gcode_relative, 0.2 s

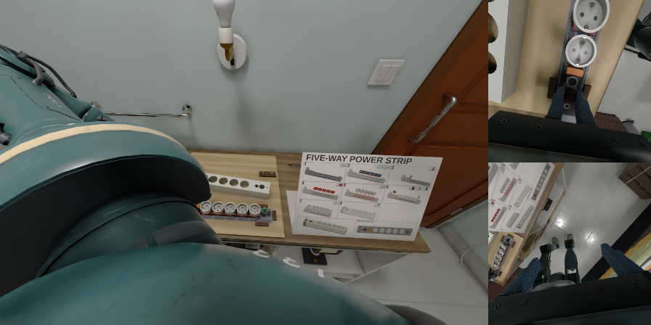R 367 -196 438, 0 0 -100, 0 -100 0, 110. L 148 445 62, -1 1 -100, -73 -68 0, 19. Base. Head 47 45. Camera 84 60 602, 48 52 -70, 73 -68 0

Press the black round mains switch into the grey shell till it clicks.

T2 G91 G1 X-1.4 Y-1.1 Z-1.0 A-0.2 B-0.2 C0.8 S0.0
